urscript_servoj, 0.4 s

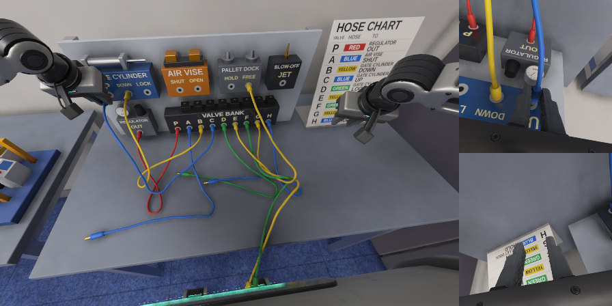R joints 95 80 -104 120 59 -68 67, 449 -379 178, 47 -17 -87, 34 94 0, 30. L joints 88 57 -87 98 67 -67 45, 571 292 222, 53 0 -85, 0 100 0, 13. Torso joints 467. Base. Head -7 52. Camera 115 -9 513, 61 -8 -79, -12 -99 0
servoj([1.6639, 1.3985, -1.8187, 2.0911, 1.0286, -1.1869, 1.1703]) # right
rq_move(184) # right
servoj([1.5298, 1.0014, -1.5234, 1.7024, 1.1646, -1.1662, 0.7823]) # left
rq_move(224) # left
set_torso([0.467])
set_base([0.000, 0.000, 0.0000])
set_head([-0.1222, 0.9068])

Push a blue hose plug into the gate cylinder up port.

servoj([1.6628, 1.3946, -1.8193, 2.0859, 1.0297, -1.1856, 1.1695]) # right
servoj([1.5291, 0.9443, -1.5140, 1.6037, 1.1814, -1.1585, 0.7355]) # left
rq_move(254) # left
set_base([0.000, 0.000, 0.0002])
set_head([-0.1228, 0.9039])
